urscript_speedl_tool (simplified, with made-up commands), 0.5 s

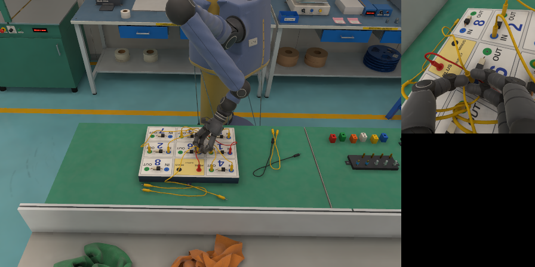R 13 1123 1078, -50 75 -42, -38 25 89, 0, tips 0 -11 161, 15 13 163, -15 7 157. Base. Camera 1194, 1 68 73, 100 -2 0

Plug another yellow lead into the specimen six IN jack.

speedl(in_tool([-0.009, 0.005, -0.012, 0.00, 0.00, 0.00]), a=5)
rq_move(255)
set_thumb([0.000, 0.000, 0.000])
set_index([0.000, 0.000, 0.000])
set_middle([0.000, 0.000, 0.000])
set_base([0.000, 0.000, 0.000])
